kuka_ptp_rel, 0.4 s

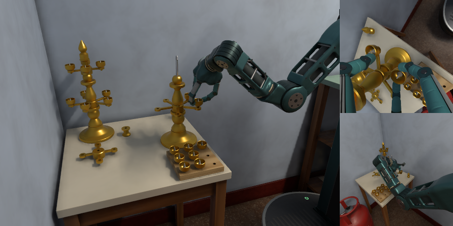R joints 4 35 98 -66 -102 -128, 535 -186 908, 7 -40 -91, -1 92 -40, 56, tips 0 -56 152, 11 7 153, -35 20 153. Torso joints 565. Base. Camera 890 656 1252, -25 -88 -41, -96 28 -3

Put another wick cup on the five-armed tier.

PTP_REL {A1 1.71, A2 -2.74, A3 3.15, A4 3.24, A5 3.33, A6 -2.12}
GRIP(40.9)
